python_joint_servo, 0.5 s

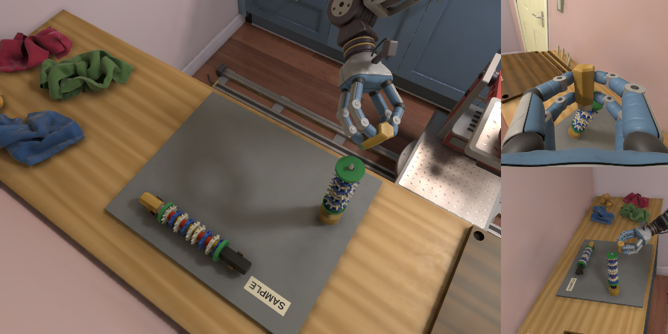R joints 67 27 106 68 92 -63, 671 -335 323, 74 62 -26, 67 -68 29, 24, tips 18 -20 146, 18 20 146, -18 20 146, -18 -20 146. Torso joints 418. Base. Camera 1076 -303 853, -37 -30 -88, -57 82 -4
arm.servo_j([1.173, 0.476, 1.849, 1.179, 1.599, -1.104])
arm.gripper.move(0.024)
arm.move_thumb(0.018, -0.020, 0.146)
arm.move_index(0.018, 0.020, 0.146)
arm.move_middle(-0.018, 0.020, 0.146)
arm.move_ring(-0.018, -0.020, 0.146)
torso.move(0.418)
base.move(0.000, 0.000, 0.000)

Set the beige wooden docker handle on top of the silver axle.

arm.servo_j([1.106, 0.665, 1.666, 1.298, 1.828, -0.822])
arm.gripper.move(0.010)
arm.move_thumb(0.018, -0.009, 0.142)
arm.move_index(0.018, 0.003, 0.139)
arm.move_middle(-0.018, 0.003, 0.139)
arm.move_ring(-0.018, -0.004, 0.140)
